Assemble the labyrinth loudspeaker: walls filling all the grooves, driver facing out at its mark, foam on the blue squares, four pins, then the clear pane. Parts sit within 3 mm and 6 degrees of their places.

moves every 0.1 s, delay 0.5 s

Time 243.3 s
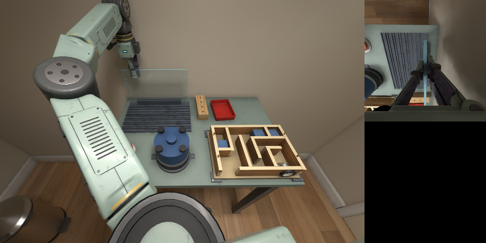C548 R445588401500600500497500600005e443544312 E486549

R500495500
R500488500
R501477500
R501470499
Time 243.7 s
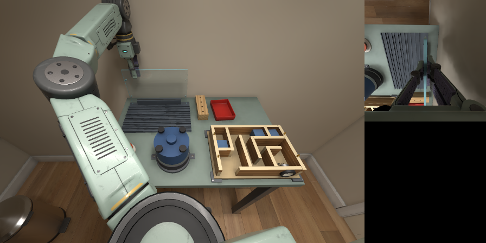C548 R445588401500600500497500600005e443544312 E486549

R500471496502500499500
R500478492505500499500
R499486486509500499500
R499493479513500498500e457496455
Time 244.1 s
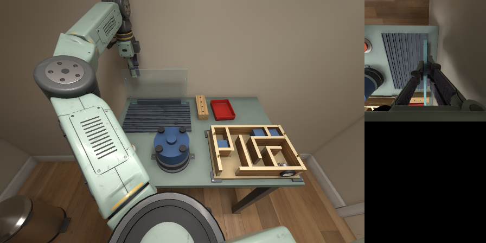C548 R444585401499600500497500600005e445543313 E486549

R500497474516500498500e451505447
R501497472517500498500e454513447
R501497471518500498500e458518446
R500496471518500498500e465517446
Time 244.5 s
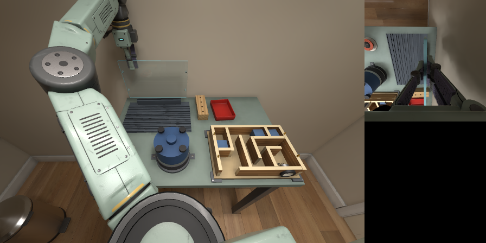C548 R445575399498600505497495600005e442537307 E486549

R499497473517501498500e473515450
R500497477515501498500e480514456
R501498481512501498500
R501498484509500499500
